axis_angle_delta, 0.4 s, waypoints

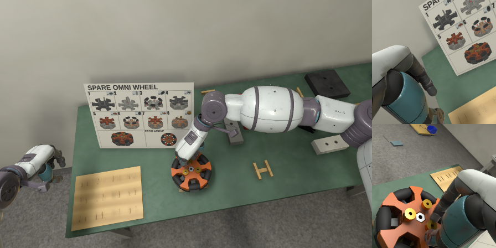R 695 45 886, -1 3 -100, -31 95 3, 6, tips 22 39 153, 24 76 155, 9 55 79. L 781 469 990, 0 0 -100, -97 24 0, 14, tips 21 -34 153, 23 -82 155, 8 -54 93. Base. Camera 397 148 1687, 48 -16 -86, -36 -93 -3

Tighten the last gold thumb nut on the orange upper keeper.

right position: 0.0 0.0 0.0; gripper: 1.2; thumb: -0.7 -0.3 0.0; index: 0.6 0.3 0.0; middle: 0.0 0.0 0.4
left position: 0.0 0.0 0.0; gripper: 1.4; thumb: 0.0 0.0 0.0; index: 0.0 0.0 0.0; middle: 0.0 0.0 0.0
base: 0.0 0.0 0.0
